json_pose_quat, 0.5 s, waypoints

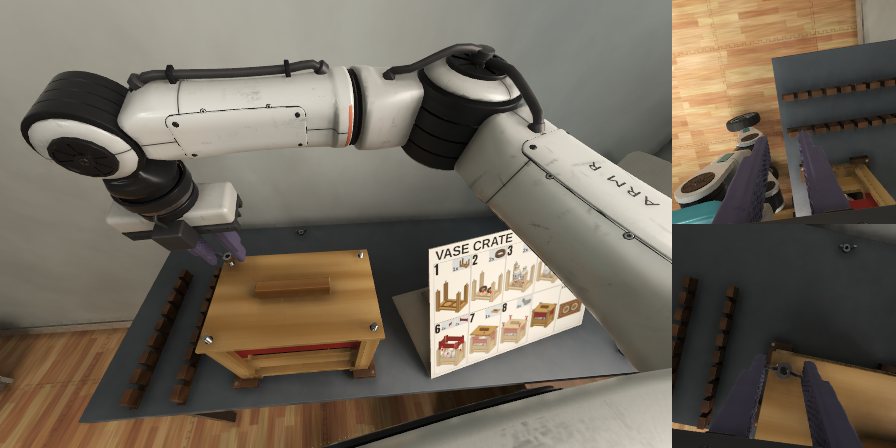R 423 124 253, 24 -2 -97, -8 -100 0, 37. L 280 360 328, 0 0 -100, 99 -14 0, 30. Base. Head -12 46. Camera 149 -17 579, 68 -15 -72, -21 -98 0
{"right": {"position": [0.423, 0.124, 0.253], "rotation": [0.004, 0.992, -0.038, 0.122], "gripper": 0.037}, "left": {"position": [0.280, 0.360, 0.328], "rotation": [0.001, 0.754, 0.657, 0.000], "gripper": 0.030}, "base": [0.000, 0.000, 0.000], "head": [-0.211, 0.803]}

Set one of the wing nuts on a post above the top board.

{"right": {"position": [0.423, 0.125, 0.245], "rotation": [0.025, 0.971, -0.205, 0.119], "gripper": 0.027}, "left": {"rotation": [0.000, 0.754, 0.657, 0.000]}}
